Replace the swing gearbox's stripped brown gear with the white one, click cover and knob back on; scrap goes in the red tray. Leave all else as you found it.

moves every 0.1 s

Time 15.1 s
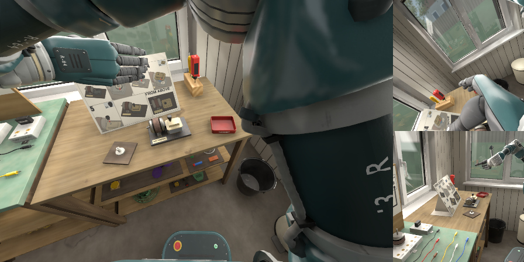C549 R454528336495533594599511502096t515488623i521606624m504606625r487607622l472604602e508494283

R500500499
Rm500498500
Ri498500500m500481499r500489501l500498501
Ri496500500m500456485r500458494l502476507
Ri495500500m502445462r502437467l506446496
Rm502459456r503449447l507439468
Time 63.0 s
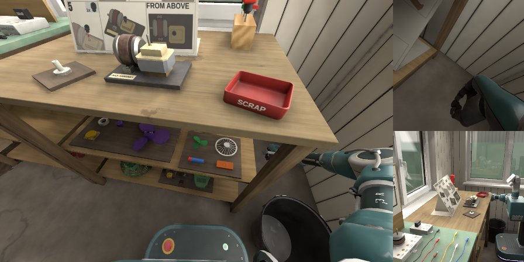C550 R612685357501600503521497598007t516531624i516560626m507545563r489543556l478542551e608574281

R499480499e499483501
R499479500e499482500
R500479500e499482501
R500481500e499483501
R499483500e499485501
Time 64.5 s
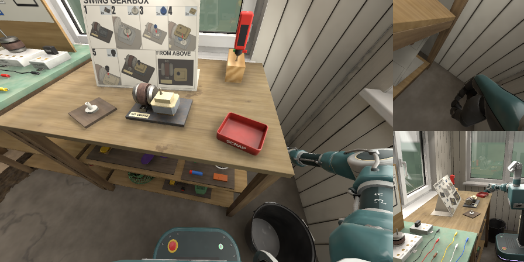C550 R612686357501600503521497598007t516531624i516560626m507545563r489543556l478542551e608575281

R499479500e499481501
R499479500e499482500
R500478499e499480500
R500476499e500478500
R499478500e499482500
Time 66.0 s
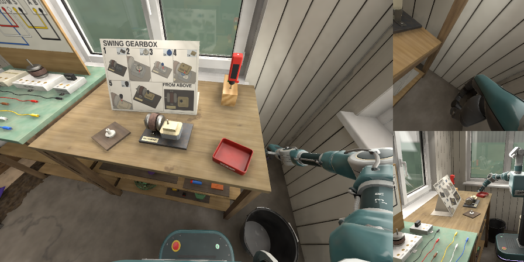C550 R612685357501600503521497598007t516531624i516560626m507545563r489543556l478542551e607574281

R499482499e499485500
R500480499e499483500
R500479499e499482500
R499478499e499481501
R499479499e499481501
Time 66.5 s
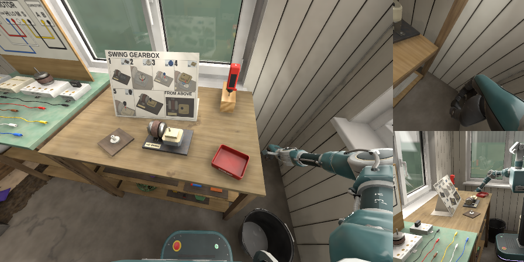C550 R612686357501600503521497598007t517530624i516560626m507545563r489543556l478542551e607575281

R499480500t500511497e499484501
R499484500e498487501
R500487499e497490501
R500490499e498493500
R499494499
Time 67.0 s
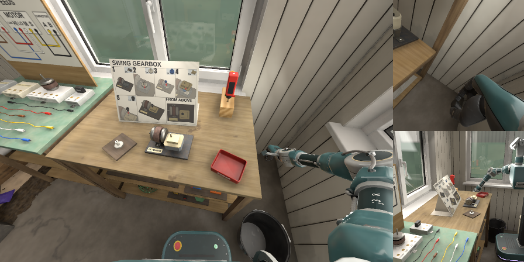C549 R612688357501600503521497598007t517531624i516560626m507545563r489543556l478542551e607576281

R499498499
hold
hold
hold
hold
Re500504497
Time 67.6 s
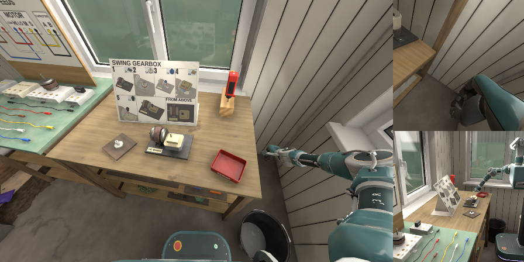C550 R612687357501600503521497598007t517531624i516560626m507545563r489543556l478542551e607575281

Re502507494
Re503508492
Re503509491
Re502508492
Re502509492
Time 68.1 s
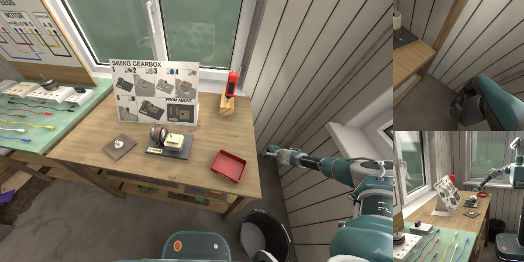C550 R612688357501600503521497598007t517531624i516560626m507545563r489543556l478542551e609579276

R498498500e502509491
Rt499511497i501489496e501510492
Re501510491
Re501512491
Re500513490
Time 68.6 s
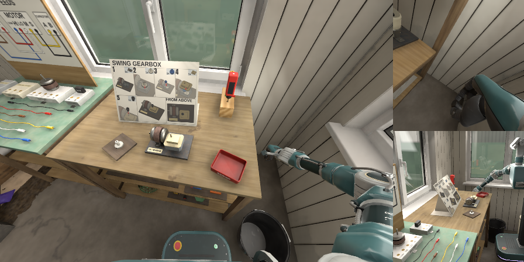C550 R612687357501600503522497598007t515531624i516560625m507545563r490543556l478542551e610584271

Re499513490
Re499514490
R498500500e498515490
Re497516489
Re496517489
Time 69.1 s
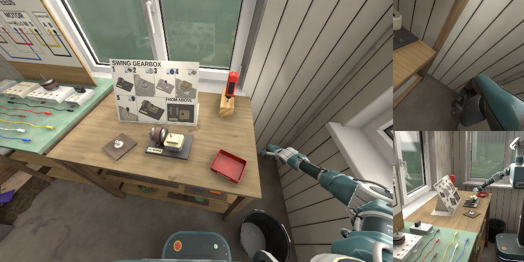C550 R612688357501600503522497598007t515531624i516560625m507545563r489543556l478542551e609591265

R499498499e495517489
Re494518489
Re492519490
Re490520490
Re489520491
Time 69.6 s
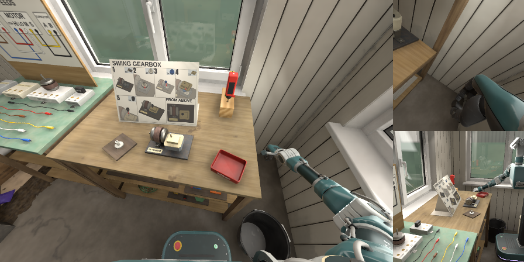C549 R612688357501600503522497598007t515531624i516560625m507545563r489543556l478542551e606601258

R499499500e487521491
Re485522492
Re486518494
hold
hold
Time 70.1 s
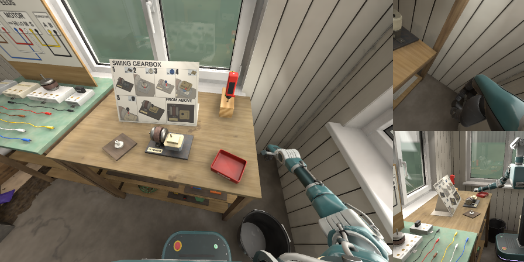C549 R612688357501600503522497598007t515531624i516560625m507545563r489543556l478542551e600610255

hold
R500496499
R501486499
R502474500501501501500
R504461502502503504500
R506452504502505506500
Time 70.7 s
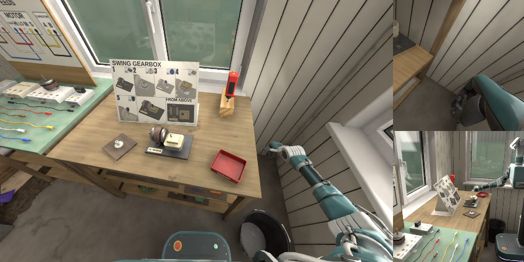C549 R613678358499600504524496597007t515531624i516560625m507545563r489543556l478542551e604607252

R506447506503507506500
R505447507503507506500
R504448507503507507500
R503448508503507507500
R501448509503507507500
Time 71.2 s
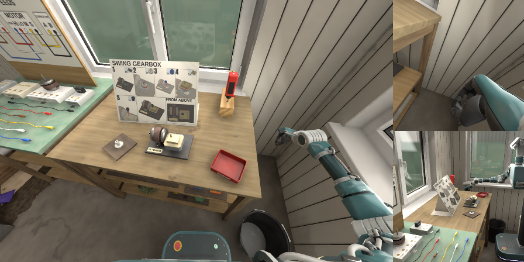C549 R616649362488599511537494593007t515531624i516560625m507545563r489543556l478542551e611598250

R497448510503507507500
R492449512503507507500
R489450513503507507500
R485452515503507507500
R482454517503507506500
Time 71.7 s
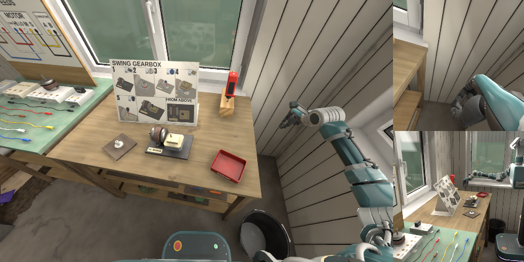C549 R611622369477595520550494587007t515531624i516560625m507545563r489543556l478542551e612593256

R479456518503507506500
R477458518503507506500
R479463515502506506500
R483469512502504505500
R488479508502503503500
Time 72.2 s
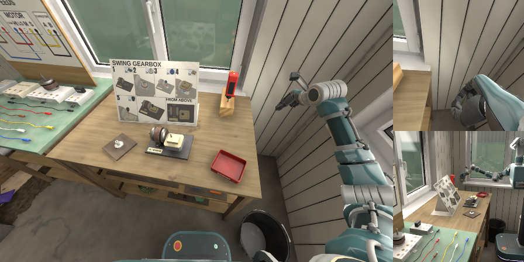C550 R601601378469591527560497580007t515531624i516560625m507545563r489543556l478542551e608592268

R493487505
R496494502
hold
R499499499
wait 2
R499499499500501500500
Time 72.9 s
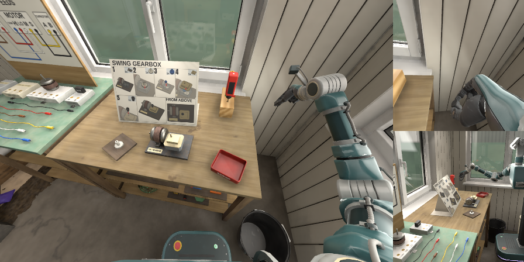C550 R599598380468591528561497579007t515531624i516560625m507545563r489543556l478542551e606591271

B499501499
B496506496
B491515490
B486524484
B481532479
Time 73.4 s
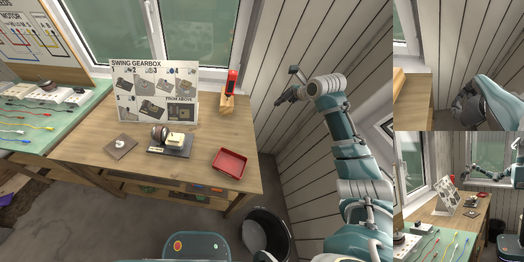C550 R598598380468591528562497579007t515531624i516560625m507545563r489543556l478542551e606591270

B477539475
B474545472
B472549468
B469553465
B467557463
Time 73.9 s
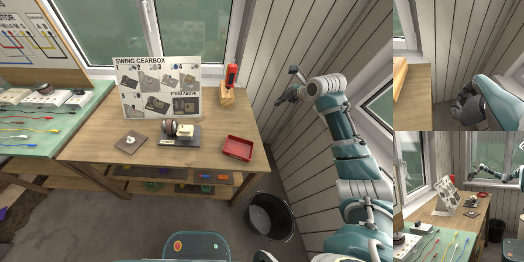C550 R599598380468591528562497579007t515531624i516560625m507545563r489543556l478542551e606591271

B466559462
B466560461
B466560461
B467559462
B468556463
